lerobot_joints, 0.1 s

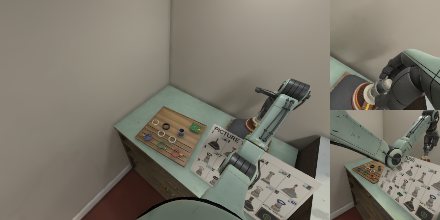R joints 19 47 82 3 -92 -1, 787 -208 264, 1 3 -100, 96 -28 0, 38, tips 19 26 149, 31 82 150, 7 83 150, -14 52 67. Torso joints 599. Base. Camera 103 34 819, 62 30 -72, 43 -90 0
{"j1.pos": 18.8, "j2.pos": 47.4, "j3.pos": 81.9, "j4.pos": 2.9, "j5.pos": -92.0, "j6.pos": -1.1, "grip.pos": 33, "thumb_x.pos": 19.0, "thumb_y.pos": 25.6, "thumb_z.pos": 148.7, "index_x.pos": 31.1, "index_y.pos": 82.0, "index_z.pos": 150.4, "middle_x.pos": 7.4, "middle_y.pos": 82.6, "middle_z.pos": 149.6, "ring_x.pos": -13.6, "ring_y.pos": 51.8, "ring_z.pos": 67.2, "t1.pos": 598.5, "forward.pos": 0.0, "left.pos": 0.0, "turn_left.pos": 0.0}

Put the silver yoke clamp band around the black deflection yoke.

{"j1.pos": 18.9, "j2.pos": 45.4, "j3.pos": 81.3, "j4.pos": 2.9, "j5.pos": -89.4, "j6.pos": -1.3, "grip.pos": 20, "thumb_x.pos": 19.9, "thumb_y.pos": 41.6, "thumb_z.pos": 145.8, "index_x.pos": 29.7, "index_y.pos": 72.1, "index_z.pos": 148.2, "middle_x.pos": 7.8, "middle_y.pos": 76.9, "middle_z.pos": 147.7, "ring_x.pos": -13.6, "ring_y.pos": 52.2, "ring_z.pos": 66.8, "t1.pos": 598.6, "forward.pos": -0.1, "left.pos": 0.0, "turn_left.pos": 0.0}
